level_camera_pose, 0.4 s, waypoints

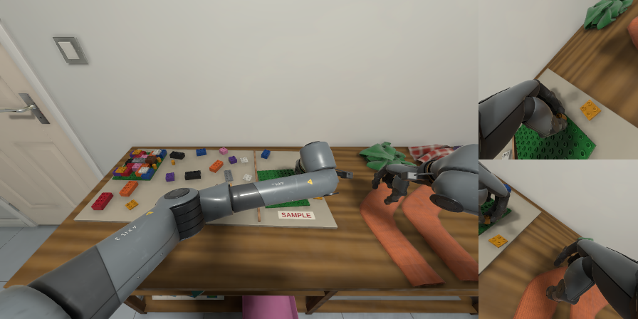R 448 399 350, 0 100 1, 17 0 99, 26, tips 17 17 124, 26 75 124, 6 44 75, -13 40 67. L 239 452 439, -2 100 0, -28 -1 -96, 8, tips 17 -33 124, 24 -58 125, 6 -56 125, -14 -43 56. Base. Head 3 38. Camera 505, 0 61 79, 100 0 0
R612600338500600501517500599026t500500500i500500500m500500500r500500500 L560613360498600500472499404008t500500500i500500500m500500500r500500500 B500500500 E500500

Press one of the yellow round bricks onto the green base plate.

R612600338500600501517500599027 L560613360497600501472500404000t500494498i500503499m500504498
